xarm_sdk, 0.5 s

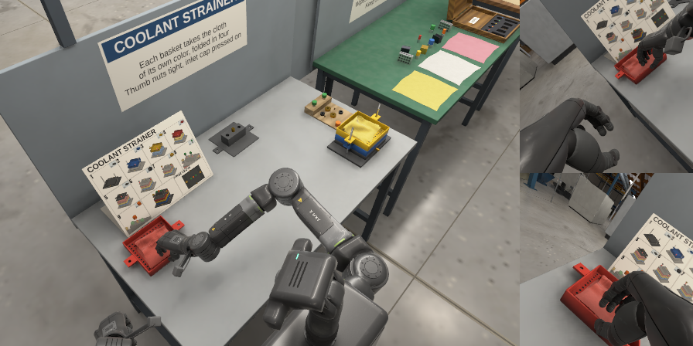R 583 46 50, 28 15 -95, 93 20 31, 18, tips 15 30 124, 21 63 125, 5 63 125, -13 64 121, -28 66 109. L 398 281 162, -1 -9 -100, -99 17 0, 28, tips 15 -25 124, 24 -68 125, 6 -69 125, -10 -40 66, -22 -39 59. Base. Camera -78 285 1188, 45 -48 -75, -72 -69 0
right.set_servo_cartesian([583.0, 46.1, 50.4, 162.0, -4.8, 103.8])
right.set_gripper_position(156)
right.move_thumb(15.3, 30.3, 124.3)
right.move_index(21.3, 62.7, 125.4)
right.move_middle(4.5, 63.2, 125.5)
right.move_ring(-12.5, 64.1, 121.4)
right.move_little(-27.8, 66.0, 109.2)
left.set_servo_cartesian([397.8, 280.9, 162.4, -179.9, -5.3, -99.7])
left.set_gripper_position(248)
left.move_thumb(15.0, -25.5, 124.5)
left.move_index(23.8, -68.4, 125.3)
left.move_middle(6.3, -68.5, 125.3)
left.move_ring(-9.9, -40.0, 66.0)
left.move_little(-21.5, -39.1, 59.4)
base.move(0.0, 0.0, 0.0)

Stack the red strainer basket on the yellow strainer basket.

right.set_servo_cartesian([583.9, 46.2, 45.3, 162.0, -4.8, 103.8])
right.set_gripper_position(157)
right.move_thumb(15.2, 30.4, 124.3)
right.move_index(21.3, 62.9, 125.5)
right.move_middle(4.5, 63.1, 125.5)
right.move_ring(-12.5, 64.1, 121.5)
right.move_little(-27.7, 65.8, 109.2)
left.set_servo_cartesian([397.9, 280.9, 162.3, -179.9, -5.3, -99.7])
left.set_gripper_position(252)
left.move_thumb(15.1, -25.6, 124.5)
left.move_index(23.7, -67.7, 125.5)
left.move_middle(6.4, -67.8, 125.5)
left.move_ring(-10.0, -40.0, 66.2)
left.move_little(-20.6, -39.1, 58.8)
